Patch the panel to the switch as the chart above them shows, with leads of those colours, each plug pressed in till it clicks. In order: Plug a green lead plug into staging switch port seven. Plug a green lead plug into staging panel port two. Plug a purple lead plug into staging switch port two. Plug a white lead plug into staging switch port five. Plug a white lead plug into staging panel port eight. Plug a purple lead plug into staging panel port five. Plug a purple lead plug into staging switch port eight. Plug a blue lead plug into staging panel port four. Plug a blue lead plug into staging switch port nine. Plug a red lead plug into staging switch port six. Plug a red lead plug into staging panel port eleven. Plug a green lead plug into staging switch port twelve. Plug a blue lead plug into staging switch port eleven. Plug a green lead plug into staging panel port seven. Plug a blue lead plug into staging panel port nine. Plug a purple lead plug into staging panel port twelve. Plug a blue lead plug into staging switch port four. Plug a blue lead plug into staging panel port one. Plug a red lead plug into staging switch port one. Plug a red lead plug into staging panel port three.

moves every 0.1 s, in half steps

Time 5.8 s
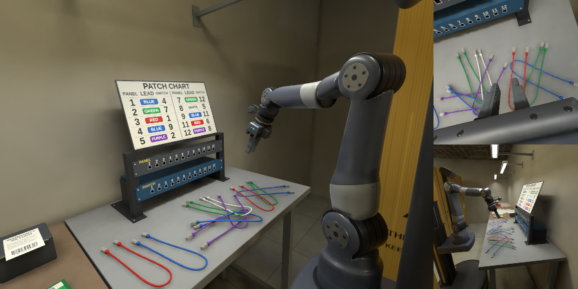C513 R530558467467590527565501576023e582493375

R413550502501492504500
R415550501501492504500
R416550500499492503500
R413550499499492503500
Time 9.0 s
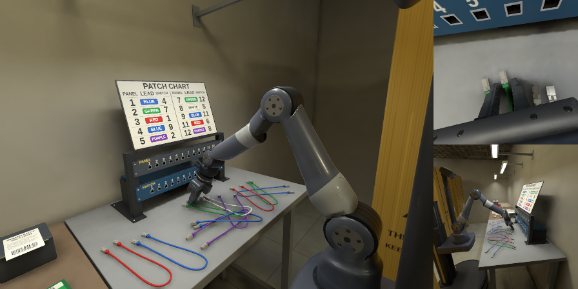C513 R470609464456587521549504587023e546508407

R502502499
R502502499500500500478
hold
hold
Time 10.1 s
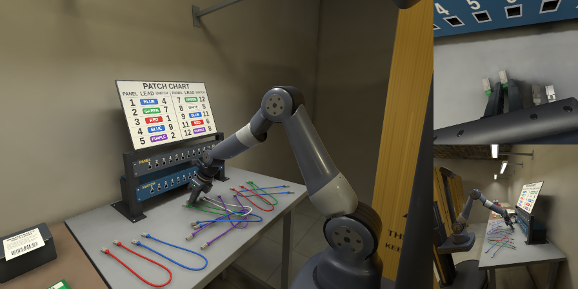C513 R470607464456587521549504587011e546507407

R511438510503504501500
R523428516503510501500
R535426525503516501500
R544436534506518501500
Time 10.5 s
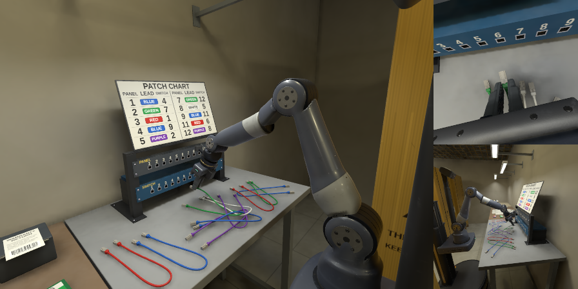C513 R475592468457587526556503583011e553503402

R535456539506518501500
R518478538504514499500
R498502530502508499500
R488516522
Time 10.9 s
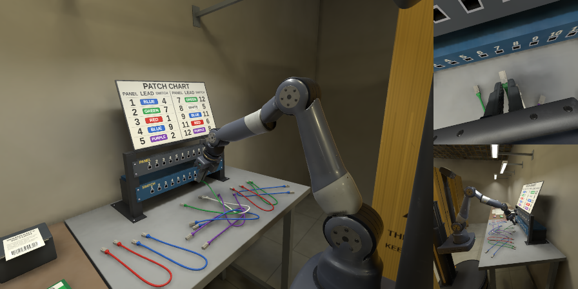C513 R478589475460586532563501577011e555502402

R489512512
hold
hold
hold
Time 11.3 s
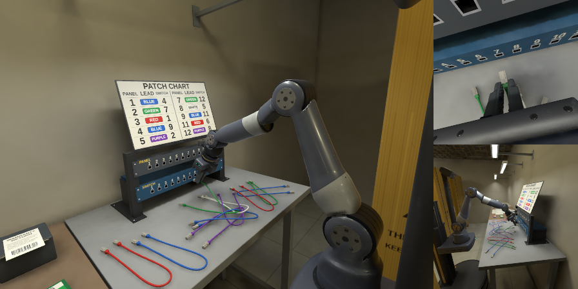C513 R477590476460586532563501577011e553503404

R496496505506498501500
R490494511508496502500
R485494514506496501500
R482496517503498501500
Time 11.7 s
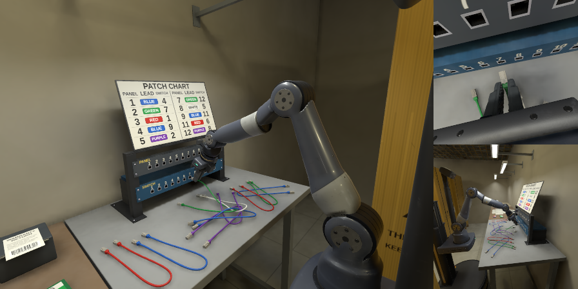C513 R474589479459584534562498579011e552504405

R484496515
R489496512
R492496510
R494498506
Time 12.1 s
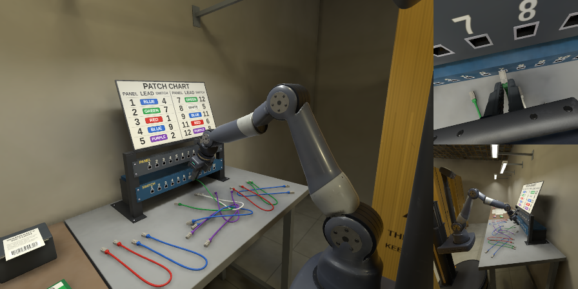C513 R471589482459584534561498579011e550506407

R498502504
R498504504
R500504507
R502502511
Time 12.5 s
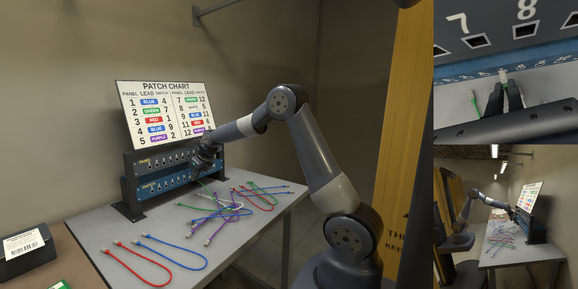C513 R472589482459584534561498579011e550506407

R498498508499504498500
R494496506497510495500
R495496503495514492500
R494494502492512491500
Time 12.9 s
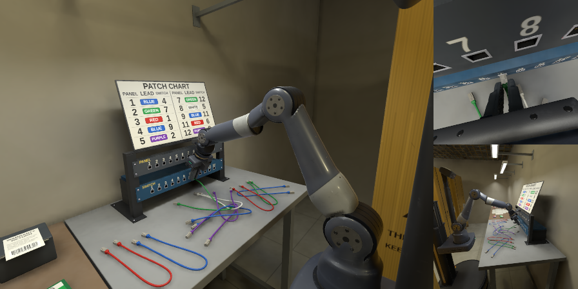C513 R470589483465587534567498575011e547507408

R497496502496508493500
hold
hold
hold
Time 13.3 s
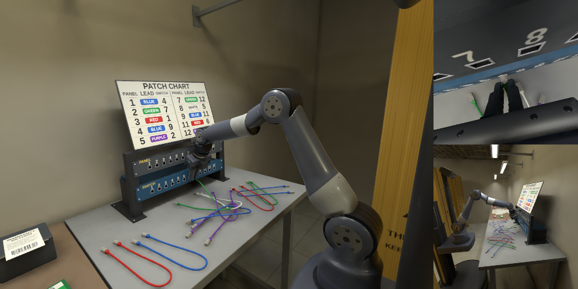C513 R470589483468589533568497573011e546508409

hold
hold
hold
R494498506
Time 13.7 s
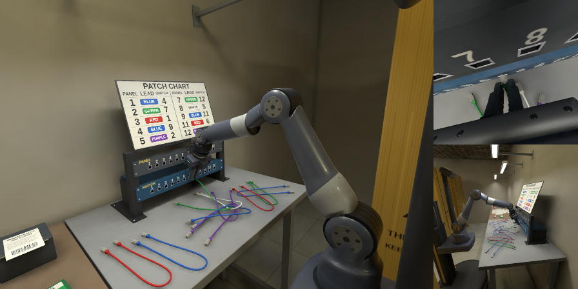C513 R470589483468589533568497573011e546508409

R491498508
R493498507
R494498506
hold
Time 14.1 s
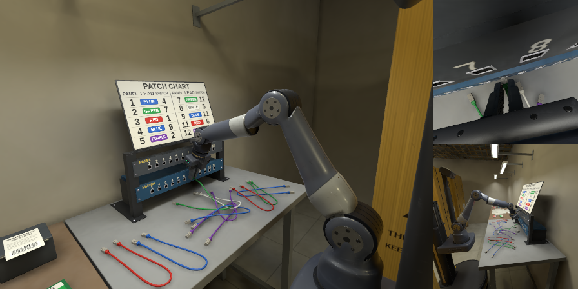C513 R469589484468589533568497573011e545509410

hold
hold
hold
R493498507
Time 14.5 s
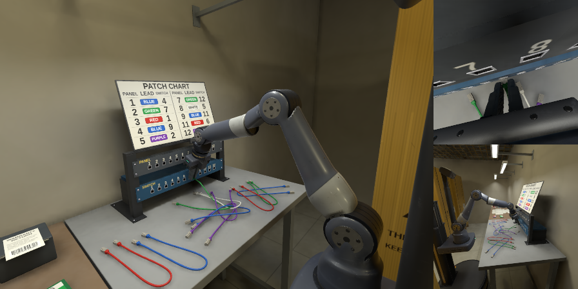C513 R469589484468589533568497573011e545509410

R490498511
R487498513
R485498514
hold
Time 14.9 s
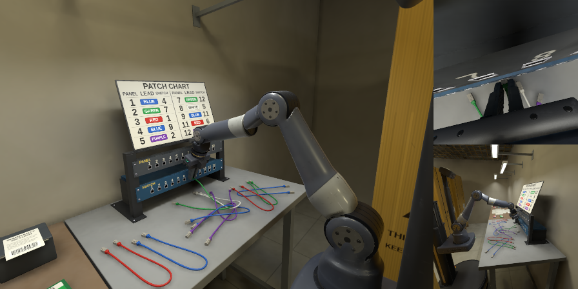C513 R469589484470590532568497573011e544510411

hold
R491498508
R498498504
R499498503503500505500
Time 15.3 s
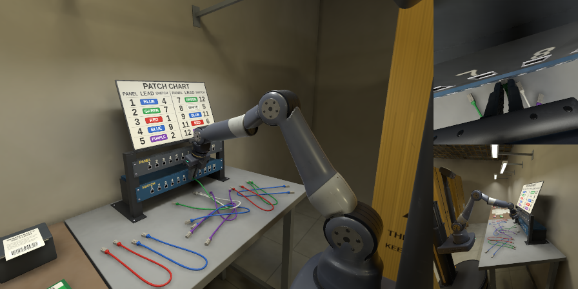C513 R469589484468589533568497573011e545510410

hold
hold
R498498504501500502510
R498498504501500502509
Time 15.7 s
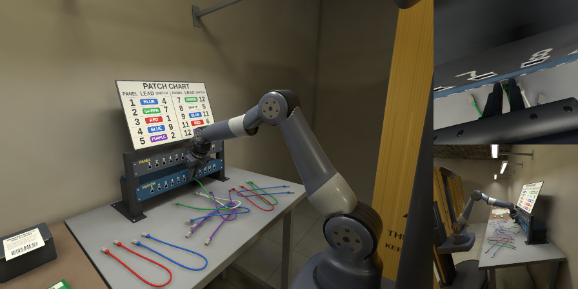C513 R468589484468589533568498573018e545510410

hold
hold
R505490497
R511474491
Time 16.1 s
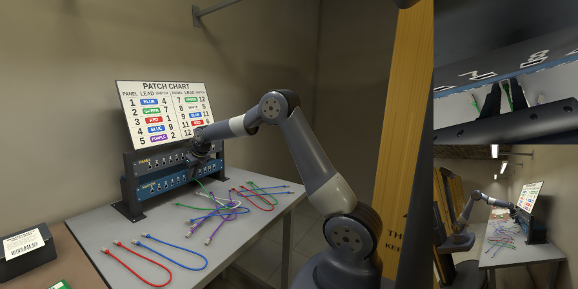C513 R469587484467589533568498573020e545509410

R509458477500496500500
R500452460500488500500
R482460443498480501503
R459480434498474501500
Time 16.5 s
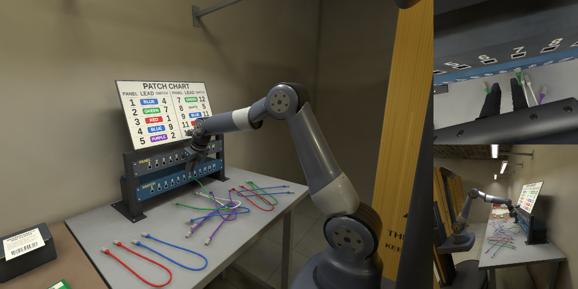C513 R466579474464588529560498580023e549505404

R446500433498470501500
R442512433498468501500
R455526446498474501500
R479546471498486501500
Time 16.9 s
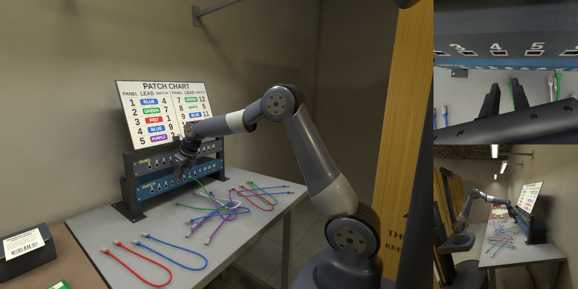C513 R455583462458589520543499591023e545506402

R493558490499494503500
R501560497
R502554499
R502544499
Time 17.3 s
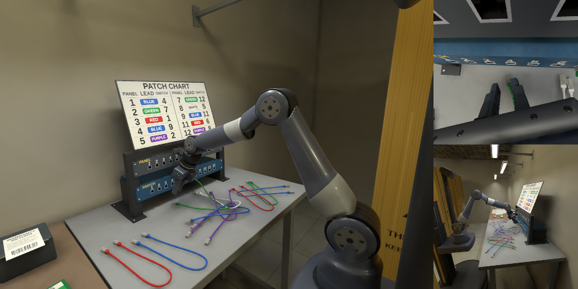C513 R455596461457588520541500591023e542509404

R503530501
R503512501
hold
hold
R502514499
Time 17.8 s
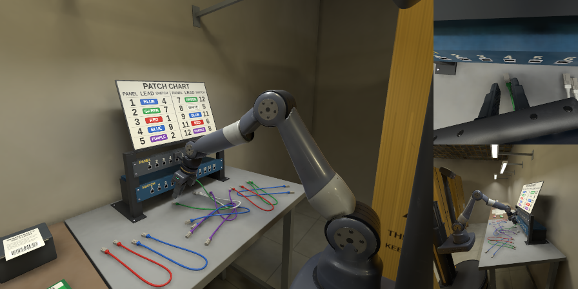C513 R455599461457588520541500591023e540510405

R501532502
R501536502
R501530502501500502500
R502526499
